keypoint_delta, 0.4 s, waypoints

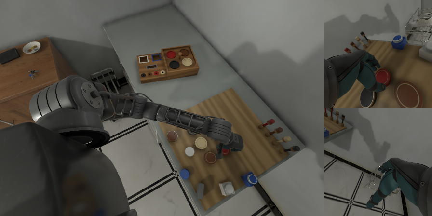R 342 571 -440, 0 100 0, 95 0 31, 96, tips 15 -12 123, 21 106 124, 4 106 125, -13 107 122. L 303 692 128, -2 100 -2, -100 -2 4, 50, tips 14 -11 124, 23 -77 125, 6 -76 125, -10 -42 58. Base. Head 72 64. Camera 1500, 0 90 44, 100 0 0

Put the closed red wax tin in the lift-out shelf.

R500500500i500500500m500500500r500500500 L495498498503502503512498503t501499500i500498500m500498500r500502508 E499500
